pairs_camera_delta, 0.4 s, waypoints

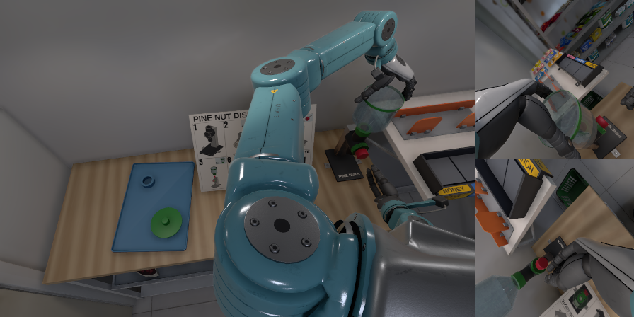R 399 36 736, -18 -86 48, 32 41 86, 5, tips 15 37 125, 21 57 126, 4 56 125. L 396 -164 689, 3 55 84, -100 9 -3, 96, tips 15 20 119, 21 -113 121, 4 -111 123. Base. Camera 836, -3 -55 -84

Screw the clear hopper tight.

R: position x=+0 y=+0 z=+0 grip=-1 thumb thumb_x=+0 thumb_y=+0 thumb_z=+0 index index_x=+0 index_y=+0 index_z=+0 middle middle_x=+0 middle_y=+1 middle_z=+0 | L: position x=+0 y=+1 z=+0 rotation rx=-1.2 ry=-20.8 rz=-31.8 thumb thumb_x=+0 thumb_y=-2 thumb_z=+0 index index_x=+0 index_y=+0 index_z=+0 middle middle_x=+0 middle_y=-1 middle_z=-1 | base forward=+0 left=+0 turn_left=+0.0
